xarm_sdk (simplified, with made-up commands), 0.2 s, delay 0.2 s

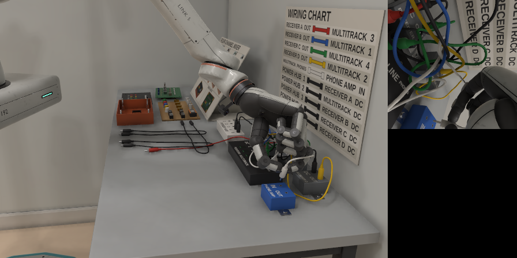R 803 12 75, 15 -69 -71, 98 20 1, 0, tips 25 53 155, 28 79 157, 9 64 89, -15 61 80, -31 59 72. Base. Camera 759 -702 422, -20 92 -34, 98 21 0
arm.set_servo_cartesian([802.9, 12.1, 74.5, 178.8, 45.1, 100.9])
arm.set_gripper_position(0)
arm.move_thumb(24.8, 53.1, 154.6)
arm.move_index(27.7, 78.5, 157.4)
arm.move_middle(8.9, 63.6, 89.3)
arm.move_ring(-14.8, 61.0, 79.7)
arm.move_little(-31.5, 59.2, 72.5)
base.move(0.0, 0.0, 0.0)

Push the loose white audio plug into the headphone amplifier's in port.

arm.set_servo_cartesian([806.7, 10.9, 63.1, 178.8, 45.1, 100.7])
arm.move_thumb(25.8, 67.6, 147.6)
arm.move_index(28.7, 63.5, 148.9)
arm.move_middle(8.9, 63.6, 90.1)
arm.move_ring(-15.1, 61.5, 79.4)
arm.move_little(-30.9, 59.1, 72.4)
base.move(-0.1, 0.1, 0.0)
